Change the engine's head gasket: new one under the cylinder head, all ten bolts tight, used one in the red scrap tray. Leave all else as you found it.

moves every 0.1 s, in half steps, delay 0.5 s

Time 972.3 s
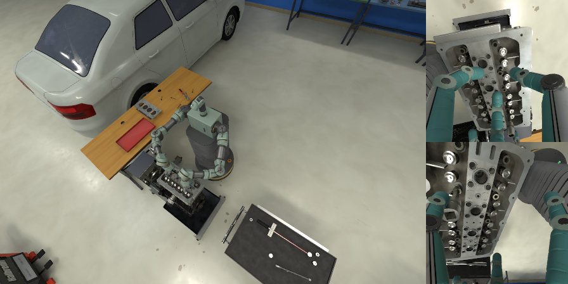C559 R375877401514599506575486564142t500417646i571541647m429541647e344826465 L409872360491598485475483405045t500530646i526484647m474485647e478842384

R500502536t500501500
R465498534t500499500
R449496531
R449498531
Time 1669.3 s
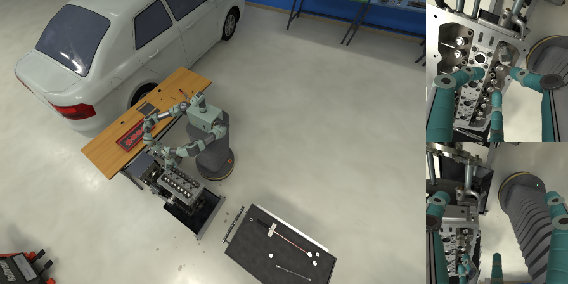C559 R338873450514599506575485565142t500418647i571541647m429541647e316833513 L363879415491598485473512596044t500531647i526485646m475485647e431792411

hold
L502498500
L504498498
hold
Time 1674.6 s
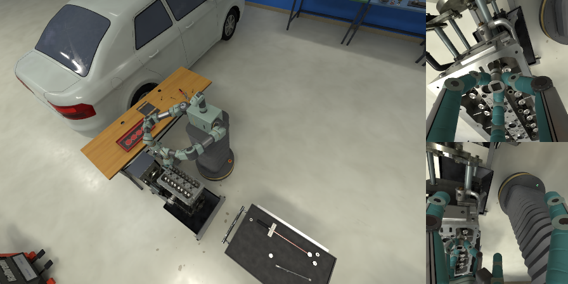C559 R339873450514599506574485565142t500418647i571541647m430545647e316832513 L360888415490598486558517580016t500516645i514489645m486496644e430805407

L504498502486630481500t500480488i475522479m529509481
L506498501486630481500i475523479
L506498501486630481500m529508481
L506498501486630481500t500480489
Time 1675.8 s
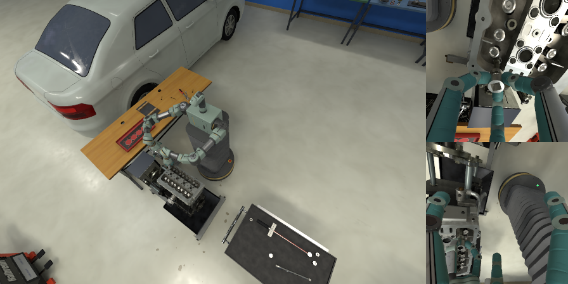C559 R338873450514599506575486565142t500418647i571541647m429541647e316832513 L359888416489598486514487402016t500516645i515490645m487494645e433822403

L508498495486630481500
L506496495486630481500
L506496495486632481500t500481489i475524478m529505482
L506496495486632481500m531501483
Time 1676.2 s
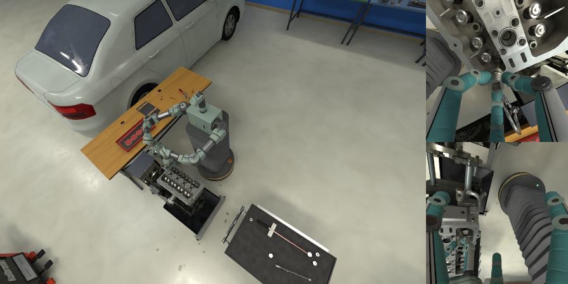C559 R338873450514599506575486565142t500418647i571541647m429541647e316832513 L359888417490598486440483422016t500516645i516491645m488493645e433827403

L506496497486622481500i482529480m532497483
L505496493491574489500i484531481m528493487
L503496492496522496500t500482490i487532482m525495488
L501494492500492502500t499482490i489534482m523493489
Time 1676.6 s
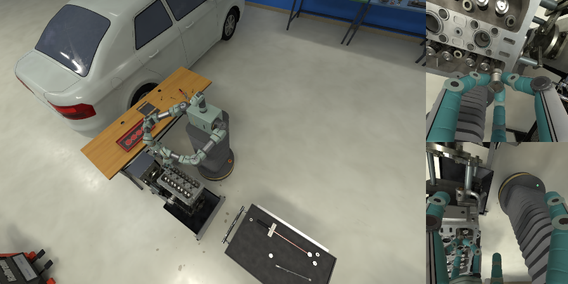C559 R338873450514599506575486565142t500418647i571541647m429541647e316832513 L360888417490598486401488488016t500516645i511487645m485498645e433831404

Lm522491490
Lt499482490i489533483
L501494492498498500500
Lt499481489i489534482m523494489
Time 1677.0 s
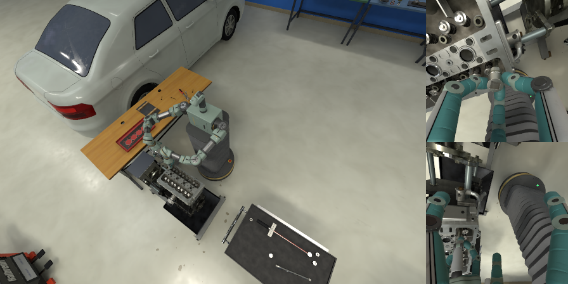C559 R338872451514599506575486565142t500418647i571541647m429541647e316832513 L360889417490599486412498548014t500516645i508484644m489499643e433835404

hold
Lt499485492i490527487m518498492
Lt500495498i495507497m506500498
Lt500501500i501500500m499500500
Lt500502500i502499500m499498500
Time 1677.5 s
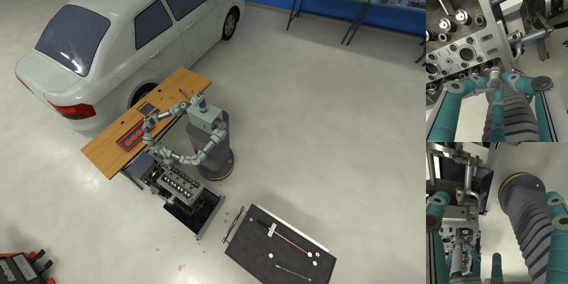C559 R338873450514599506575486565142t500418647i571541647m429541647e316833513 L360889417490599486410497544014t500516645i508485644m490496644e433835404

Lt500503499i504499500m499497499
Lt500504500i505499500m500497499
Lt500509501i512500502m493491501
Lt500507501i512501502m491490501
Lt500505501i510502502m490489501
Li505502501m496496501
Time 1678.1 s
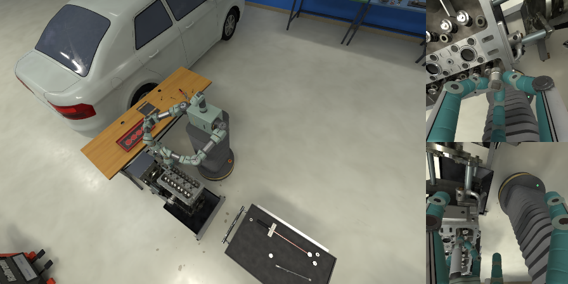C559 R338873450514599506575486565142t500418647i571541647m429541647e316833513 L360888417490599486410497544020t500519645i508483644m485497645e433835404

Li503502501m500500501
hold
hold
Lt500501500
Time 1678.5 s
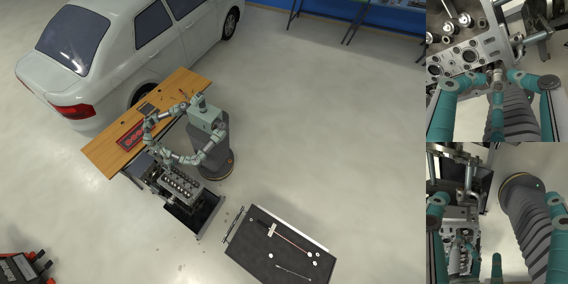C559 R338873450514599506575486565142t500418647i571541647m429541647e316832513 L360888416490598486410497544037t500527646i520484646m477487646e433835404

L504498500500494502500
L504498500505462506500
L504498500507424511500
L502496502512396515500
L502496502512386517500
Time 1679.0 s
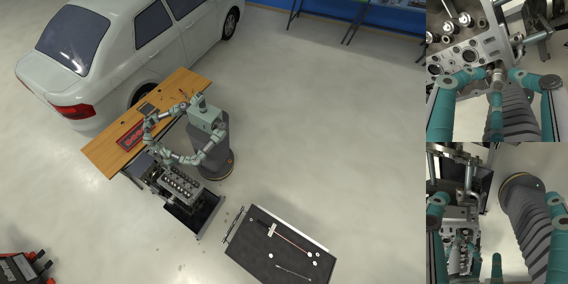C559 R338873450514599506575486565142t500418647i571541647m429541647e316832513 L360888416490598486410497544041t500528646i525486647m475486647e433835404

L504496502512384517500
L504496500512384517500
L504496500512384517500
L502498502512384517500
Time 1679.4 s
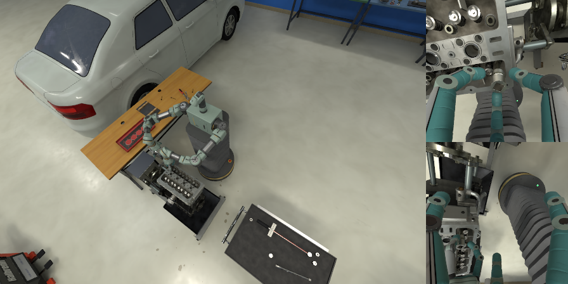C559 R338873450514599506575486565142t500418647i571541647m429541647e316832513 L360889416490598486402493518041t500529646i525486647m475486647e433834404

L504498502512384517500
L502498502510390517500
L504496502507422511500
hold
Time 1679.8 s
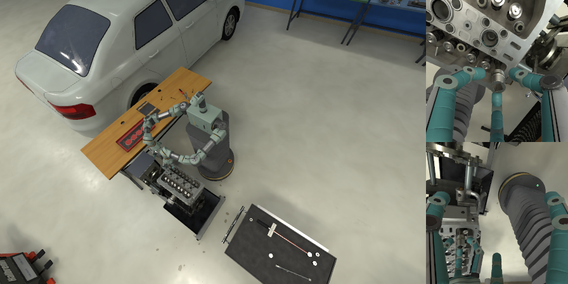C559 R338873450514599506575486565142t500418647i571541647m429541647e316832513 L360888416490599486419484444041t500529646i525486647m475486647e433829403

L504496502
hold
hold
L500498502
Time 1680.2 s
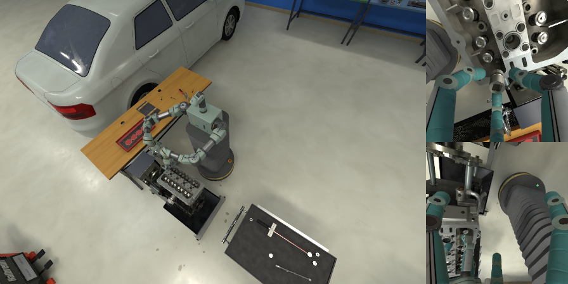C559 R338873450514599506575486565142t500418647i571541647m429541647e316832513 L360888416490598485466483408041t500529646i525486647m475486647e433826403

L500500502
hold
L502500502
L502498502
hold
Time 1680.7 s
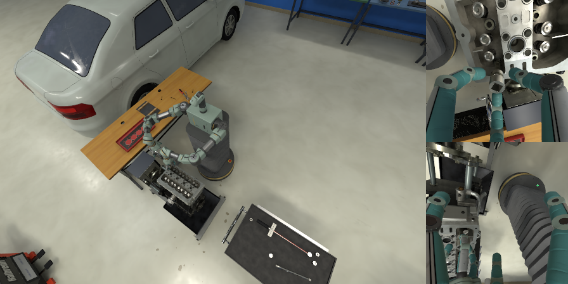C559 R338873450514599506575486565142t500418647i571541647m429541647e316832513 L360888416490598486475484405041t500529646i525486647m475486647e433824403

hold
Lt500492501i492505500m507504500
Lt500489500i490506500m510506500
Lt500491500i496503500m507504500
Lt500491496i487507494m512507494
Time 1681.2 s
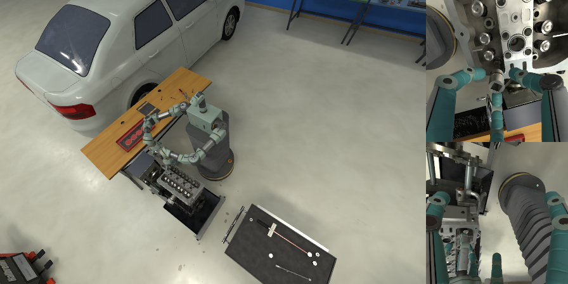C559 R338873450514599506575486565142t500418647i571541647m429541647e316832513 L359889416490598486475484405041t500529646i525486647m475486647e433825404

Lt500497500i497502500m503502500
Lt500494498i490505496m509505496
Lt500485493i480511488m519510489
Lt500478487i472516479m528515480
Lt500482490i476514484m523512485
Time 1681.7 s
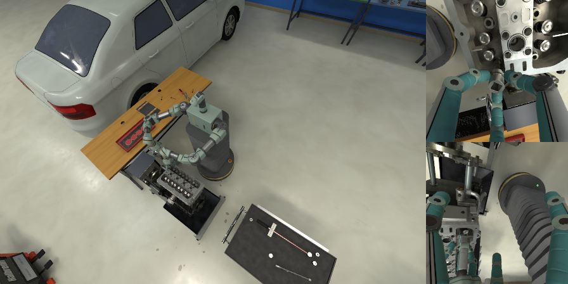C559 R338873450514599506575486565142t500418647i571541647m429541647e316832513 L359889416490598486475484405023t500519646i517490647m484490647e432825404

Lt500485492i478513486m521511487
hold
Li479512487m520510488
hold
Lt500486493
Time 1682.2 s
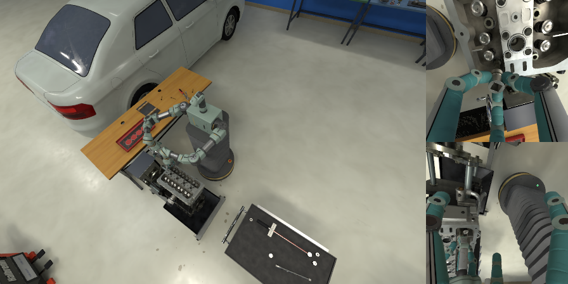C559 R338873450514599506575486565142t500418647i571541647m429541647e316832513 L359889416490598486475484405017t500516645i515491646m486493646e432825404

R506498499
R508498499
R510498497 L502490502
L504482502i480512488m520509489
R506496499 L507466505
L509452507
L509438509
L509434511t500487493i480512488m518508489
L526444495i481512488
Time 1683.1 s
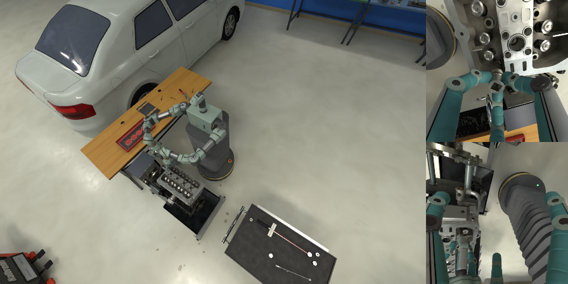C559 R339873450514599506575486565142t500418647i571541647m429541647e316833513 L359888416490598486475484405017t500516645i515491646m486493646e432824404

L553466470t500487494m518508490
L583486447
L598494435
L585498445
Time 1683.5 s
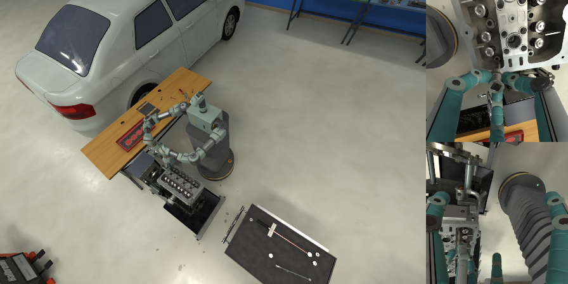C559 R339873450514599506575486565142t500418647i571541647m429541647e316832513 L360881417490598485475483405017t500516645i515492646m486492646e433820403

L551502467
L519504490i480510489m516508491
hold
L500500502
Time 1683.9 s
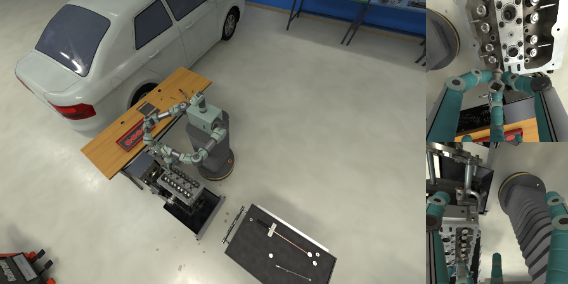C559 R339873450514599506575486565142t500418647i571541647m429541647e316833513 L371875411490598485475483405017t500517646i516492646m487492645e444814395

hold
Lt500488494i482510489m516507491
Lt500489494m515507492
hold
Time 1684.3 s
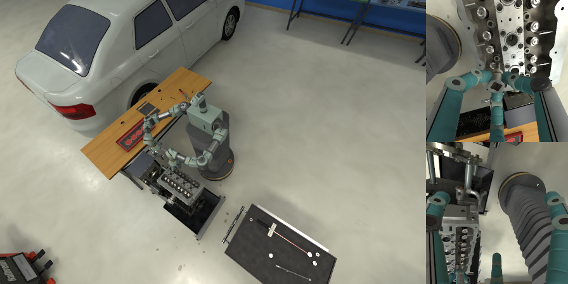C559 R339873450514599506575486565142t500418647i571541647m429541647e316833513 L378876406490598486475484405017t500516646i516492646m486492646e450815392

hold
R504496500 Lt500488494i481511488m516507491
Lt500487493i480511487m518508490
Lt500486493i479512487
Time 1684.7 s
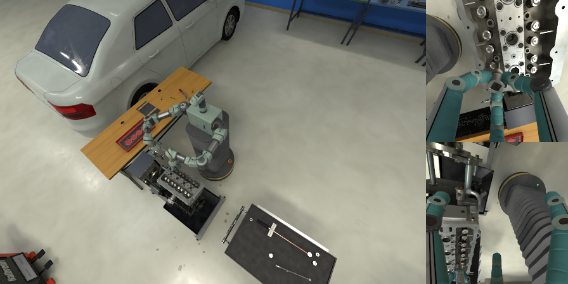C559 R339873450514599506575486565142t500418647i571541647m429541647e316833513 L377877406490598486475484405017t500516646i516492646m486492646e450815392

hold
Li478512486m519509489
hold
hold
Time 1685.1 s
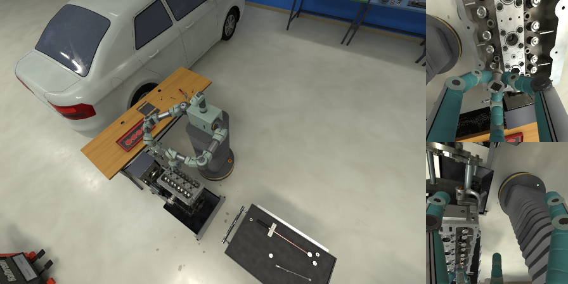C559 R339873450514599506575486565142t500418647i571541647m429541647e316832513 L377876406490598486475484405017t500516645i516492646m486492646e450815392

L502508500500510496500
L500518498499518492500
L500524498499518492500
L500518498
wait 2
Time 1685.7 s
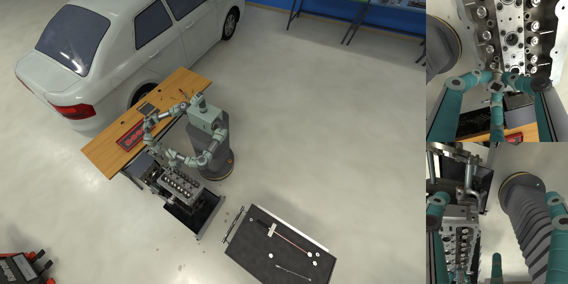C559 R339873450514599506575486565142t500418647i571541647m429541647e316832512 L377876406490598486475484405017t500516645i516492646m486492646e450815392

L504498502
hold
hold
hold
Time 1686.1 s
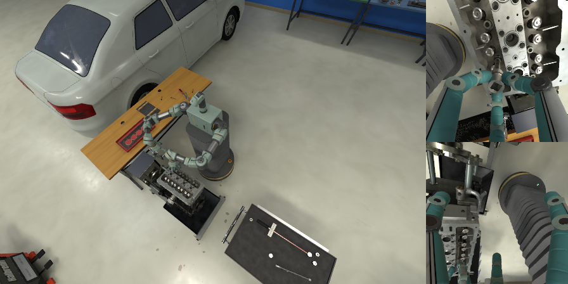C559 R339873450514599506575486565142t500418647i571541647m429541647e316832512 L377881406493599486466485407017t500516645i516492646m486492646e448818392

L502500500
L500502500502500500500
L500504500
L502504500
L502502502500502498500
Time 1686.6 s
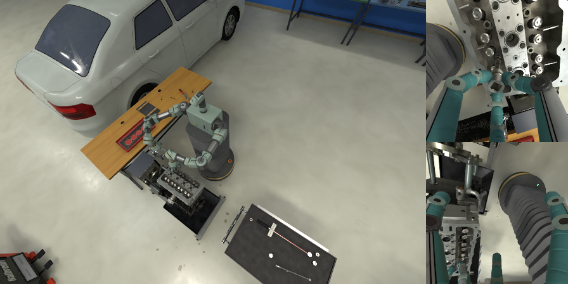C559 R339873450514599506575486565142t500418647i571541647m429541647e316832512 L377881406493599486466484407017t500516645i516492646m486492646e448819392

L504502500498506498500
L504500502498510498500
L504500500498514498500
L504498502498522498500
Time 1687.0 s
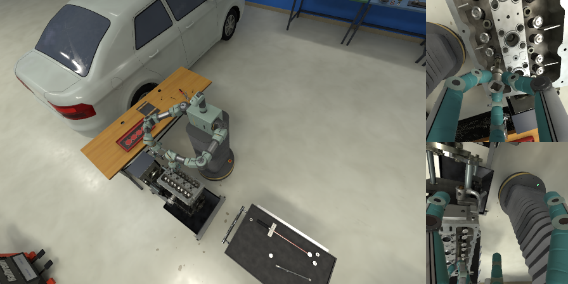C559 R339873450514599506575486565142t500418647i571541647m429541647e316832512 L376882406493599487466485407017t500516645i516492646m486492646e448820393

L502498502498526496500
L502498502498532496500
L502498502497532494500i478511486m518508490
L504498500496534496500
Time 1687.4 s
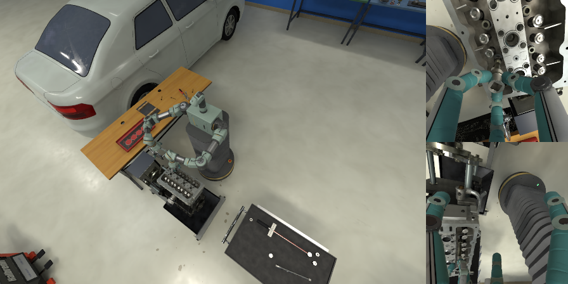C559 R339873450514599506575486565142t500418647i571541647m429541647e316832512 L377883406494599486462485409017t500516645i516492646m486492646e447820393

L504498502496534496500
L504496502496534496500
L504496502497534494500
L504496502497532494500
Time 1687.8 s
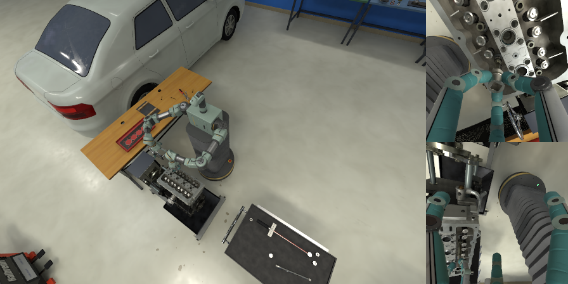C559 R339873450514599506575486565142t500418647i571541647m429541647e316832512 L376883406494599486446485417017t500516645i516492646m486492646e447822393

L504498502498530496500
L502500502498526496500
L502500500498520498500
L502500500498512498500
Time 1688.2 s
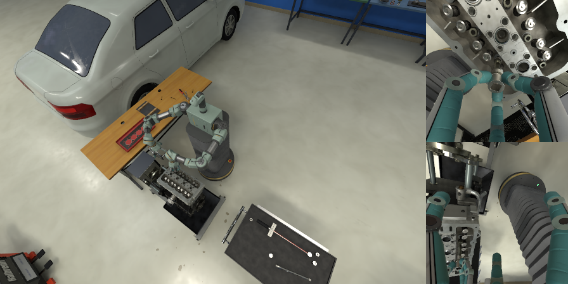C559 R339873450514599506575486565142t500418647i571541647m429541647e316832512 L376883406494599485432485429017t500516645i515491646m486492646e448823393

hold
L504498502
hold
hold
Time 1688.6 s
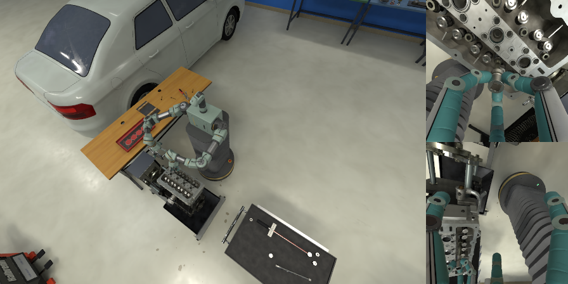C559 R339873450514599506575486565142t500418647i571541647m429541647e316832512 L376883406494599485419486443017t500516645i515491646m486492646e447824393

hold
L504500500500502500500t501490495i483510490m515506492
L504502500500504500500t500496498i494504497m505502498
Lt500501500i501500500m499500500
Lt500502500i502499500m498499500
Lt500503500i502498500m498498500
Lt500504500i503498500m497498500
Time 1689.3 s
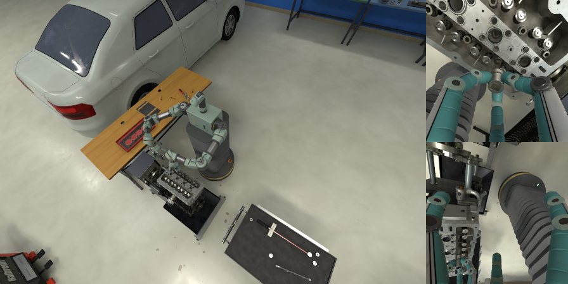C559 R339873450514599506575486565142t500418647i571541647m429541647e316832512 L376884406494599484418486445017t500516645i515491646m486492646e447825393

Lt500511500i508495500m490494500
L502492502t500509501
L505468506t500507501
R510498499 L513444507500498500500
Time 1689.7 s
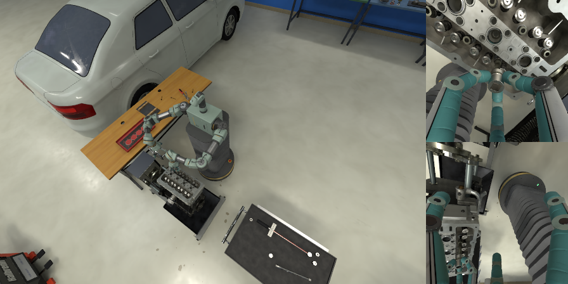C559 R339873450514599506575486565142t500418647i571541647m429541647e316832512 L377884406494599484417486447022t500518646i517490647m484492646e448825393

R539502486 L537446490500488504500
R573508468 L563468467503474506500e561484469
R602512455 L583490449505464508500i501500500e584500461
R611512450 L590496442505460508500e591504462
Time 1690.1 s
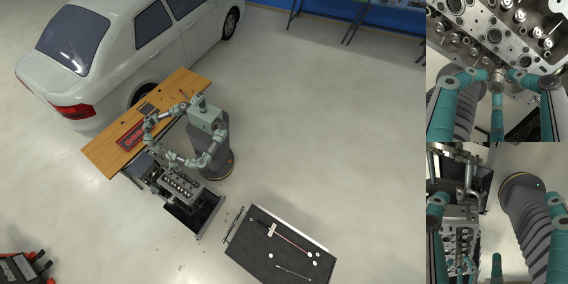C559 R339873450514599506575486565142t500418647i571541647m429541647e316832512 L377884406494599484417486447038t500527646i523487646m477487646e448825393

R611512450 L590496442505460508500
R608514453 L589496444503460508500
R608514455e548520417 L587496447505460508500
R608514455e554522416 L587496447505460508500
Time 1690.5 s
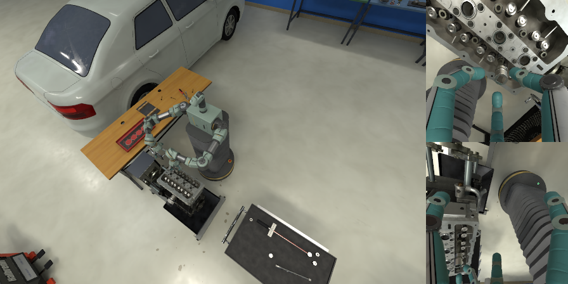C559 R344873448514599506575486565142t500418647i571541647m429541647e317833509 L381877404493598484420485442044t500530647i525485647m474485646e452819390

R608514455e558522418 L587496447505460508500
R604514455e560518421 L589498446505460508500
R582516461 L589498444503460508500
R559516470 L583496447503462506500
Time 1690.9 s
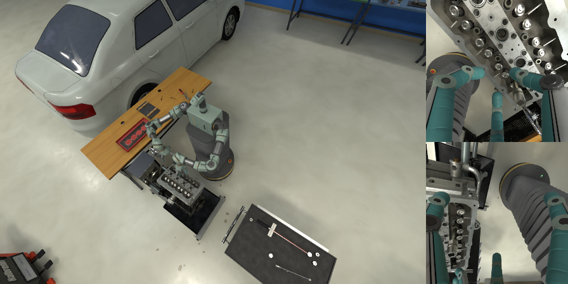C559 R363876438514599506575486565142t500418647i571541647m429541647e323835495 L396877394492599485437483424044t500530647i526485647m474485646e469819384

R543514489 L557496466502474504500
R539508504 L527496485502486502500
R532502497
R523496473
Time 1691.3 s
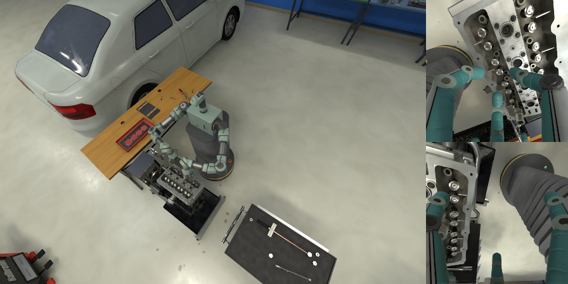C559 R383879429514599506575486565142t500418647i571541647m429541647e334838478 L413877383490599486461483409044t500530647i526485647m474485646e491819381

R520494456
R521492450
R523492449
R516490446t500495498
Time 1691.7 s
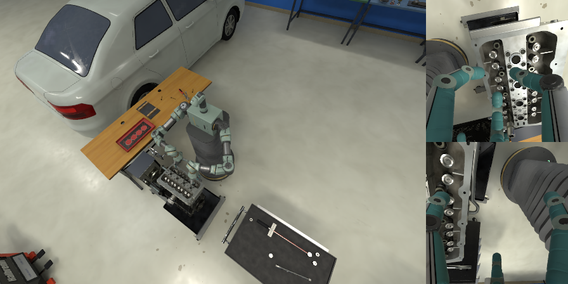C559 R392882427513599506575486565142t500418647i571541647m429541647e338839474 L422876377490598486475484404044t500530647i526485647m474485646e498819381

R494488446t500494498 L500498502
R472488459t500498499e518498484
R465492492e496506504
R471498527
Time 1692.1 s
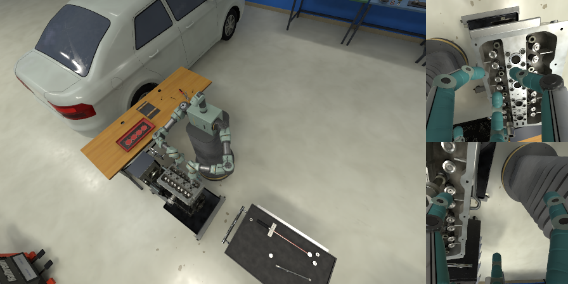C559 R395882421514599506575485564142t500422648i571541647m429541647e343839470 L422876377490598486476484404044t500530647i526485647m474485646e498819381

R479502550
R480502556
R478504557t500501501
R482506558
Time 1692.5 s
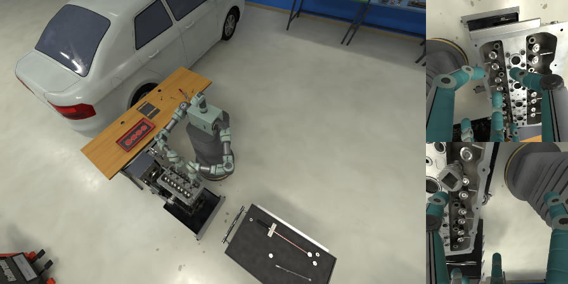C559 R395880411514599506575485565142t500417646i571541647m429541647e348837464 L422877377490599486475484404044t500530647i526485647m474485646e498819381

R504506560t500508504
R527506549t500507503
R534502517t500501500
R528498479
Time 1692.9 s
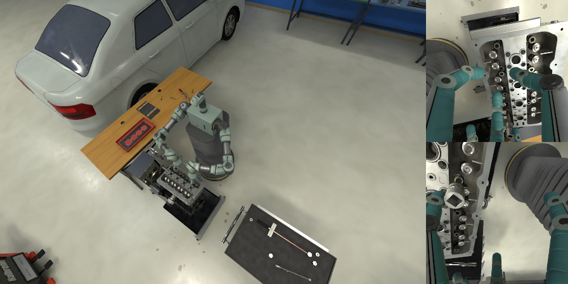C559 R391880416513599505575486565142t500414645i571541647m429541647e343838469 L422876377490598486475484404044t500530647i526485647m474485646e498819381

R521494456t500498499
R521492450e542500459
R523492449e544504461
R516490446t500495498
